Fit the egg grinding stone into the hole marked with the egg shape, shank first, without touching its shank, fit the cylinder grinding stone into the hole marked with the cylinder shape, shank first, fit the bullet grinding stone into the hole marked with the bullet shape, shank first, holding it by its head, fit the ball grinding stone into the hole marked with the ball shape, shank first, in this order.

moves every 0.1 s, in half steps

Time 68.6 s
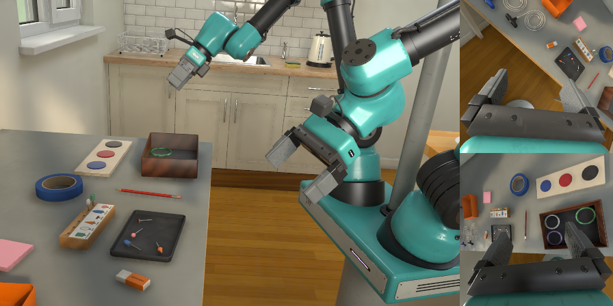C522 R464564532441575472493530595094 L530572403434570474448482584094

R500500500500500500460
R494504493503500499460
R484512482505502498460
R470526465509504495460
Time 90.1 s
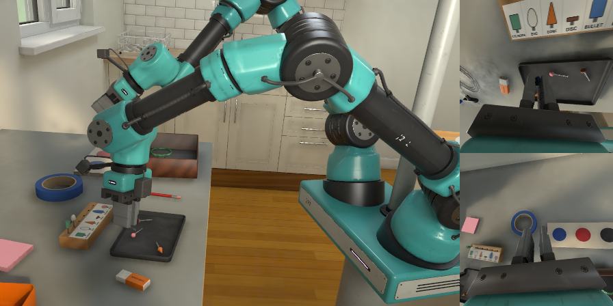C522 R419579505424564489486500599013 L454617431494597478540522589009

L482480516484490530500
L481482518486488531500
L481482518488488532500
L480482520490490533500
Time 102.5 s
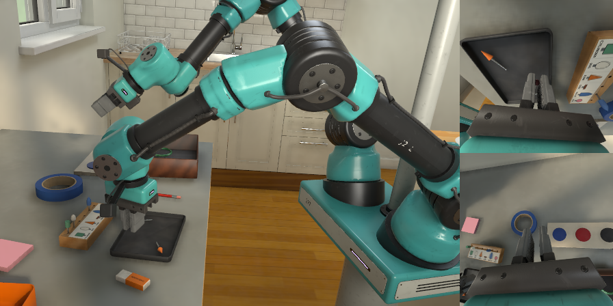C522 R419579505424564489486500599013 L458622438502600507407499537009

L489472510492514518500
L485476513489518526500
L483478514485520528500
L483478514485522528500
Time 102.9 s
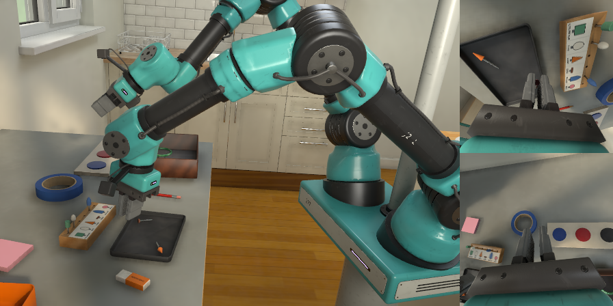C522 R419579505424564489486500599013 L454616440484599499414487550009

L483478514485522528500
L483480514483520528500
L480480515483520528500
L483482514484522526500
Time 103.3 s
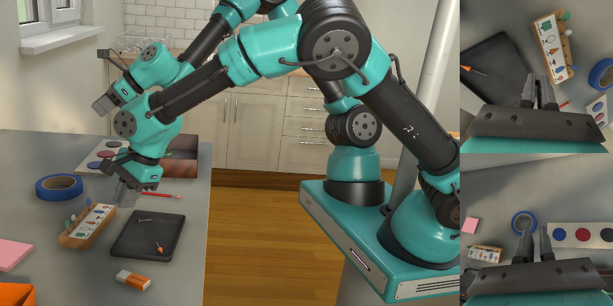C522 R419579505424564489486500599013 L450612444463593492428477565009

L483482514484522526500
L480482515483522528500
L481484513484522526500
L483484514482522525500
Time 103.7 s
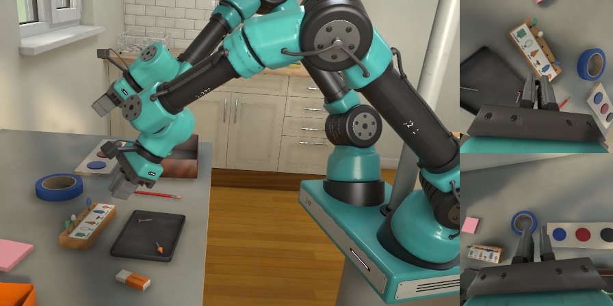C522 R419579505424564489486500599013 L446608447444582489445473579009

L481488513481520527500
L482490516483522528500
L483492514484522526500
L483490514484520526500
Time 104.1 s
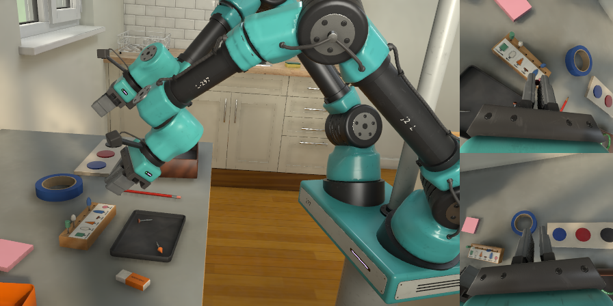C522 R419579505424564489486500599013 L442606450427568491465475590009

L481494513484520526500
L481496513484520526500
L482496511484518526500
L483496512484520526500
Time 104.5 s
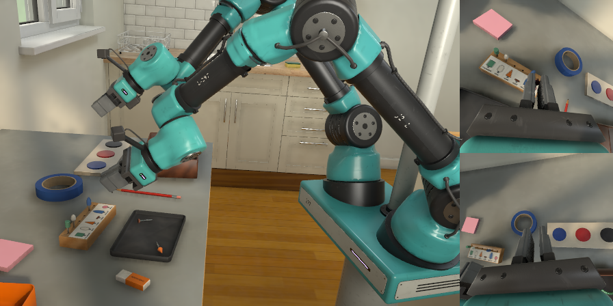C522 R419579505424564489486500599013 L438605453415552496484480597009

L482498511484520526500
L481498513483518528500
L483498514482518529500
L483498512485518528500
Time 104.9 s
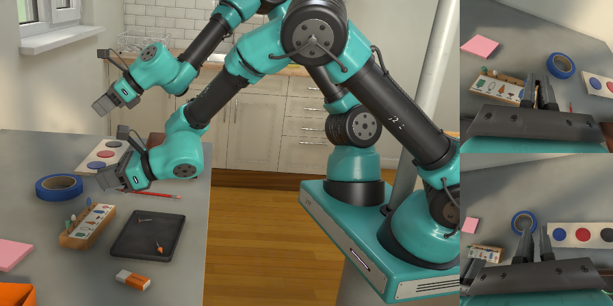C522 R419579505424564489486500599013 L434604456406534505502490600009

L484500510487516525500
L487504509488514521500
L488508508493510516500
L489514504496504509500
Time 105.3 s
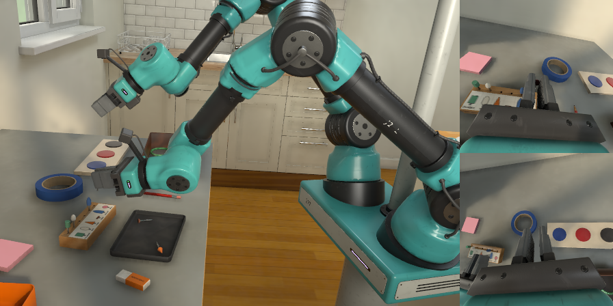C522 R419579505424564489486500599013 L431606458403522512512498599009

L490520502498502504500
L489522500
L494516499499500502500
L497506501
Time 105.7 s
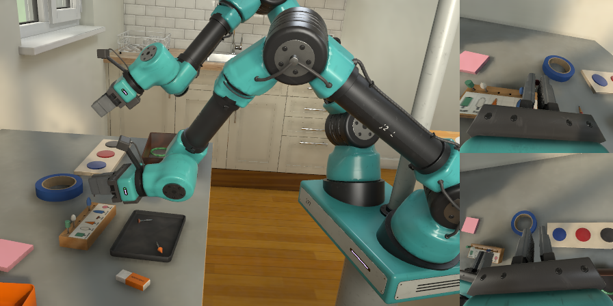C522 R419579505424564489486500599013 L430609458403520512512499599009

hold
hold
hold
L498506499
L496512500497500501500
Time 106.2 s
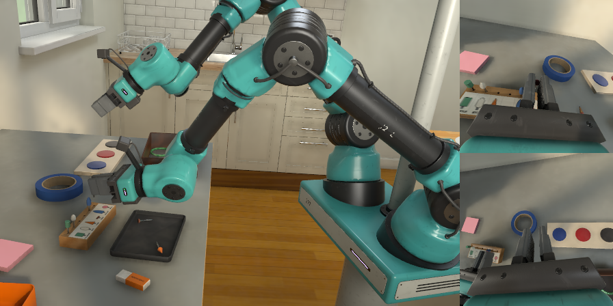C522 R419579505424564489486500599013 L429610458403520512512499599009

L497522501
L500526500
L500522500
L500512500499500502500
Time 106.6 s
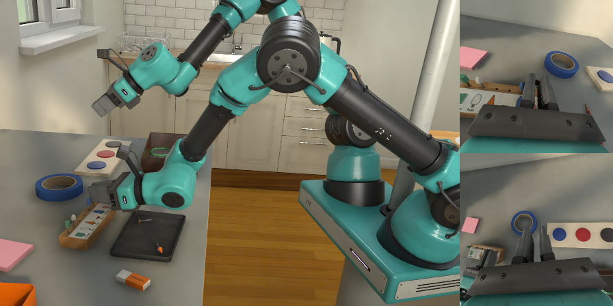C522 R419579505424564489486500599013 L429615458403520512512500599009

L500510500
L500510500
L499512502500500496500
L500516500500500491500
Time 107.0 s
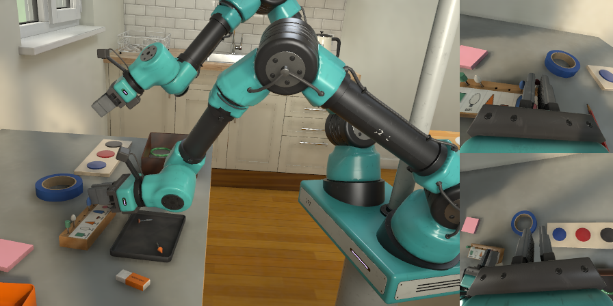C522 R419579505424564489486500599013 L429616458403521512512501599010

L502516501498500484500
L502516501497500477508
L502512501497500472500
L503510499497500468500
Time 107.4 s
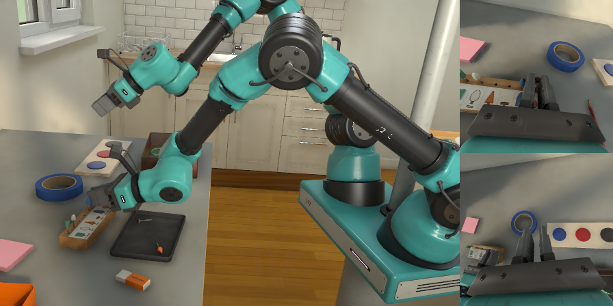C522 R419579505424564489486500599013 L429618458407536511512501599010

L503508499497500468500
L504506500496500470500
L502504501496500474500
L500502500498500479500
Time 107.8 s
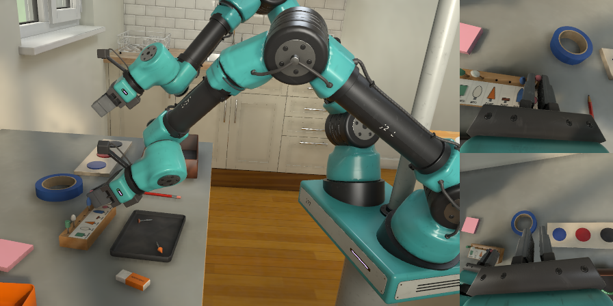C522 R419579505424564489486500599013 L430619458417555509511501599010

L502502501499500482500
L502502501498502484500
L499500502499502487500
L500500500500500489500
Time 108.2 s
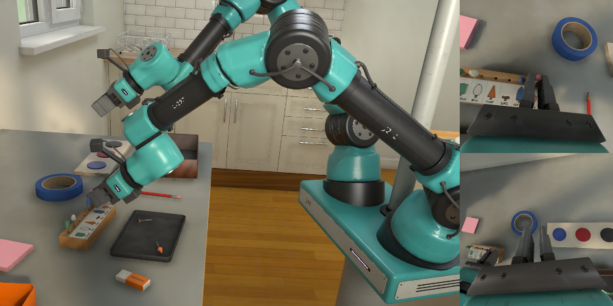C522 R419579505424564489486500599013 L430619458423564508511501599010

L500500500500500491500
L498500499500502491500
L498500499500502491500
L499500497
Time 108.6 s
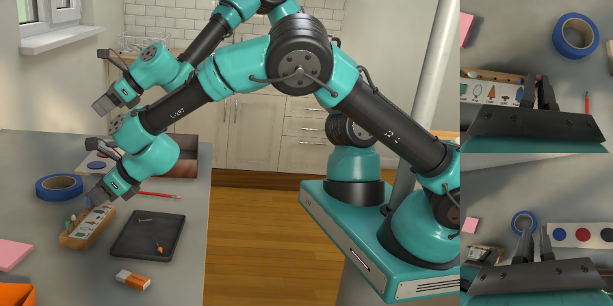C522 R419579505424564489486500599013 L430619458428569508512501599010

hold
hold
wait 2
L499500502
hold
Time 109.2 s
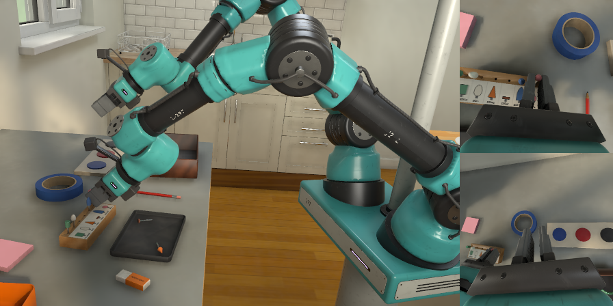C522 R419579505424564489486500599013 L430619458428569509512501599010

L499502502
L500502500
hold
hold
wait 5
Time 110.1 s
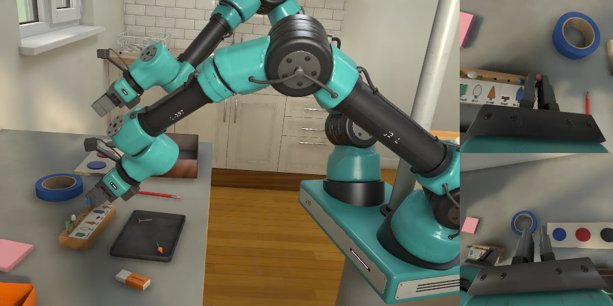C522 R419579505424564489486500599013 L430619458428569508512501599010

L500500500499500497500
L500500500500500496500
L498502499500500496500
L498502499500500496500
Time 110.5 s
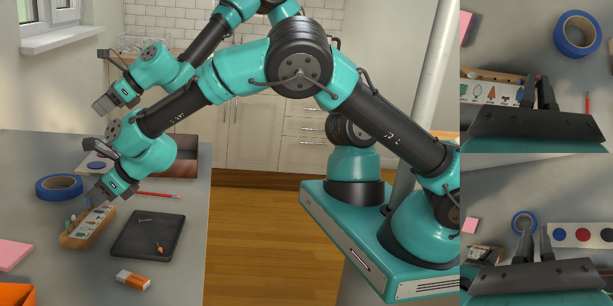C522 R419579505424564489486500599013 L429620458430571508512501599010

hold
hold
hold
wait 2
L502500501499500497500
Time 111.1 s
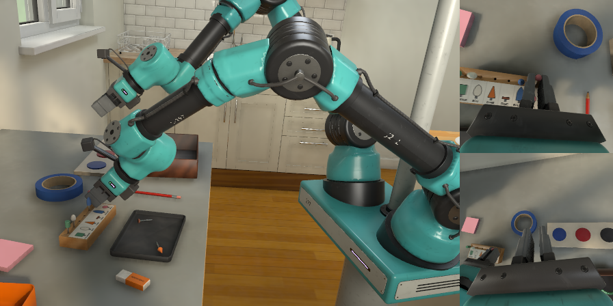C522 R419579505424564489486500599013 L429620458430571508512501599010

L503500499500500496500
L505498498500500496500
L507498499499500493500
L506498501499500493500
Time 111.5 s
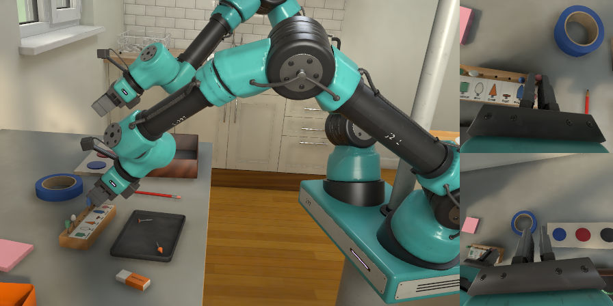C522 R419579505424564489486500599013 L430619458433574508512501599010

L507500499499500493500
L507500499499500493500
L505500498501500494500
L504500500500500496500
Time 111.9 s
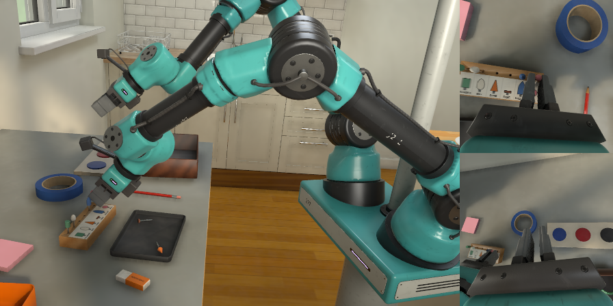C522 R419579505424564489486500599013 L432619458437578507512501599010

hold
L502500501501500498500
hold
hold
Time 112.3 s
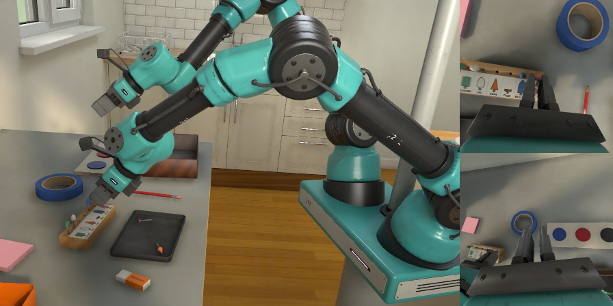C522 R419579505424564489486500599013 L432619458439579507512500599010

hold
hold
L504482500
L510466498498500499500
L515456496498500495500
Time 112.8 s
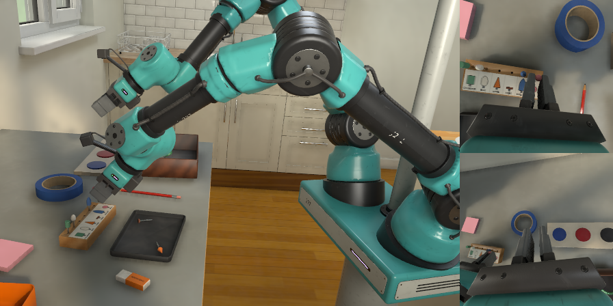C522 R419579505424564489486500599013 L433616458439579507512501599010

L520460494498502490500
L530476487496502480500
L539494482492504470500
L542502479491504465500
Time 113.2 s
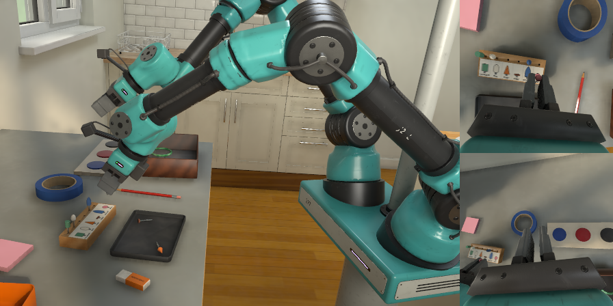C522 R419579505424564489486500599013 L440610455451587504514503599010

L542502479490504463500
L545506478491504461500
L545508478491504461500
L543510478491506461500
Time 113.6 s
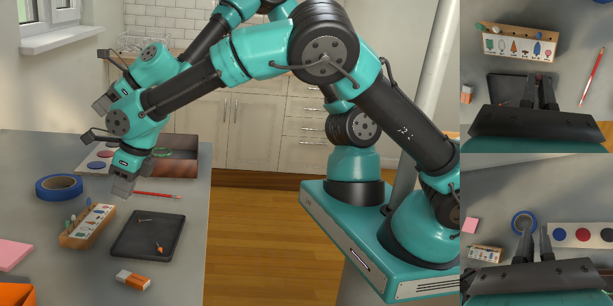C522 R419579505424564489486500599013 L448611451473596500517505598010

L540512479493506462500
L541514477493504462500
L540514479493504462500
L540516479493506462500
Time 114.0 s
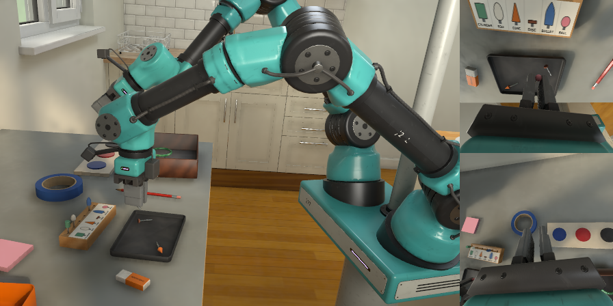C522 R419579505424564489486500599013 L457613446501600495522504597010

L540516479493506462500
L537516481494504464500
L529518484495502472500
L521522488496502479500
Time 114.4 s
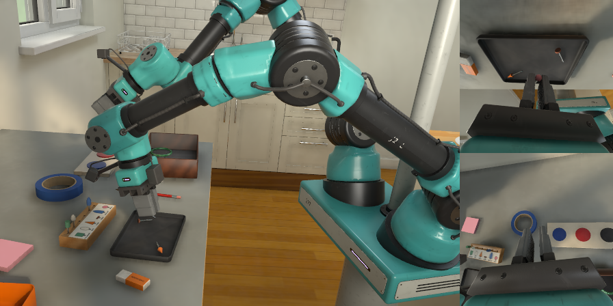C522 R419579505424564489486500599013 L466617442529595490527501596010

L512526492498502486500
L506528496
L503526499
L500516500
